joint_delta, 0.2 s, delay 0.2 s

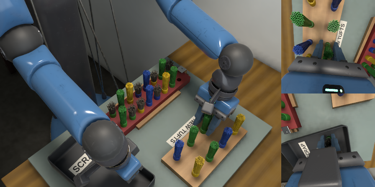R joints 2 7 86 14 -94 -94, 478 -175 871, -1 25 -97, 100 4 0, 22. L joints -13 16 75 14 -87 104, 524 62 875, 1 -24 -97, -100 -3 0, 34. Torso joints 800. Base. Camera 717 -353 1549, -46 42 -78, 68 74 0

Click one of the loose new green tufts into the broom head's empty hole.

R499499501500501501511 L500500498500502500466 B500500500
